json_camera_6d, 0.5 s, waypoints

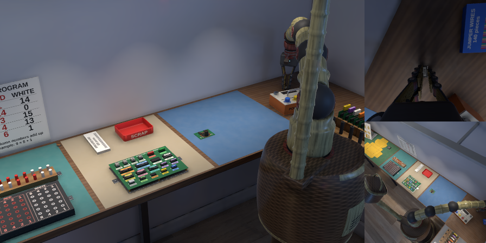R 573 -201 2318, 1 87 49, 92 18 -34, 13. Base. Camera 990, -1 -87 -49
{"arm": {"position": [0.573, -0.201, 2.318], "rotation": [0.385, -0.452, 0.805, 0.923, 0.178, -0.341], "gripper": 0.013}, "base": [0.000, 0.000, 0.000]}

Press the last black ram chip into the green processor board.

{"arm": {"position": [0.573, -0.200, 2.317], "rotation": [0.385, -0.454, 0.804, 0.923, 0.179, -0.341], "gripper": 0.028}, "base": [0.000, 0.000, 0.000]}
